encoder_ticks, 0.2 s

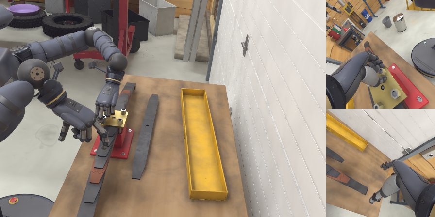R joints 108 62 -67 109 -96 99 -135, 491 -289 320, 0 0 -100, 100 0 0, 96, tips 15 -12 123, 23 106 124, 6 106 125, -10 40 66, -21 39 60. L joints 102 43 -95 104 125 -64 -45, 453 75 150, 0 1 -100, 18 98 1, 27, tips 15 -26 124, 23 -67 125, 6 -68 126, -10 -40 66, -21 -39 60. Torso joints 600. Base. Camera 731 -985 892, -4 85 -53, 99 10 8
3275,2754,1290,3294,952,3173,514,96,15,-12,123,23,106,124,6,106,125,-10,40,66,-21,39,60,3212,2535,972,3230,3469,1317,1535,27,15,-26,124,23,-67,125,6,-68,126,-10,-40,66,-21,-39,60,600,0,0,2048

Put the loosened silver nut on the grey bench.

3275,2755,1290,3294,952,3172,513,96,15,-12,123,23,106,124,6,106,125,-10,40,67,-21,39,60,3164,2438,1021,3093,3548,1103,1217,27,14,-27,124,23,-67,125,6,-68,126,-10,-40,66,-21,-39,59,600,0,0,2048
